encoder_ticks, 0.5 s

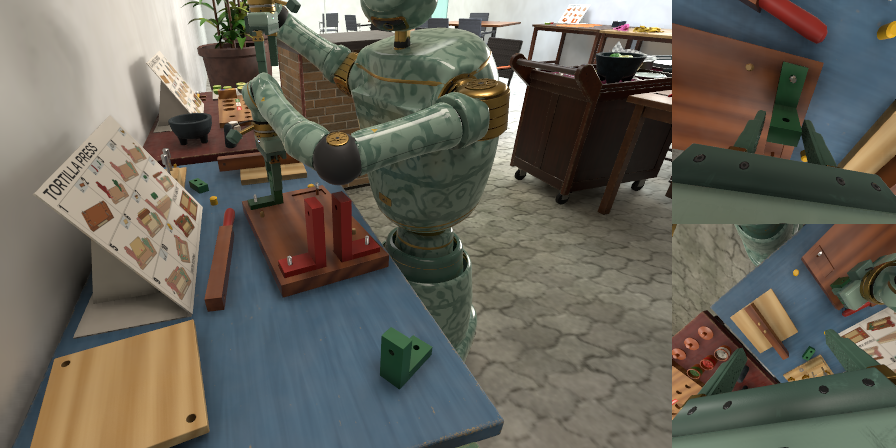R joints 151 55 -91 115 -104 142 -133, 373 -243 332, 0 0 -100, 57 82 0, 110. L joints 95 0 -76 92 129 -132 -48, 453 -64 90, -1 0 -100, -10 -99 0, 50. Torso joints 201. Base. Camera 731 789 483, -40 -76 -51, -88 48 -3
3763,2671,1017,3361,862,3669,533,110,3130,2052,1188,3091,3518,547,1497,50,201,0,0,2048

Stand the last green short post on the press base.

3763,2671,1017,3361,862,3669,533,110,3306,2089,1187,3085,3702,537,1538,40,201,0,0,2048
